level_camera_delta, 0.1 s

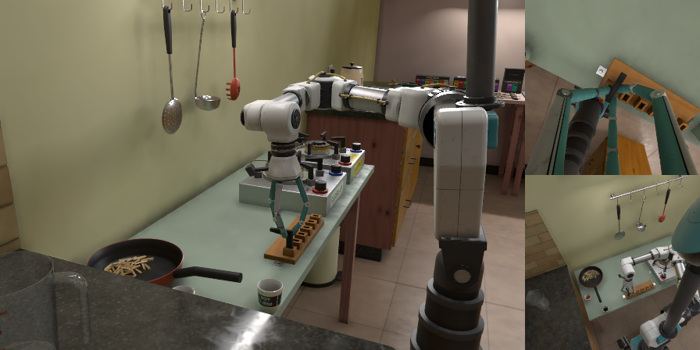R 68 505 1068, 6 100 -4, 40 1 92, 11, tips 0 -10 199, 11 7 200, -11 7 200. Camera 1357, 0 31 95, 100 -1 0

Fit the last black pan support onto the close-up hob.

R500490500500500500502t500522491i489480492m511480492
